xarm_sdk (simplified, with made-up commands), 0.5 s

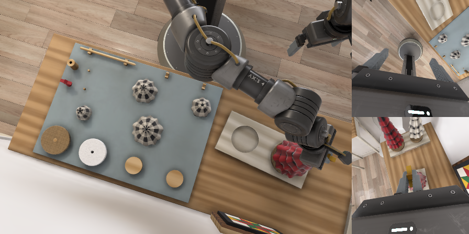R 739 91 319, 40 50 -77, 78 -62 0, 11. L 447 101 409, 0 0 -100, 0 -100 0, 110. Base. Camera 667 -325 1182, -15 4 -99, 23 97 0
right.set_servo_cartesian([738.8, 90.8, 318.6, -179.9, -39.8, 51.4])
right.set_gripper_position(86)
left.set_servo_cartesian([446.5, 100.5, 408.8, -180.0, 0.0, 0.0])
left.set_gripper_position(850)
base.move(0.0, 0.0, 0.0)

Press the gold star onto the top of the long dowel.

right.set_servo_cartesian([739.1, 90.9, 309.1, -179.9, -39.9, 51.4])
right.set_gripper_position(0)
left.set_servo_cartesian([446.4, 100.2, 408.9, -180.0, 0.0, 0.0])
base.move(0.1, 0.0, 0.0)
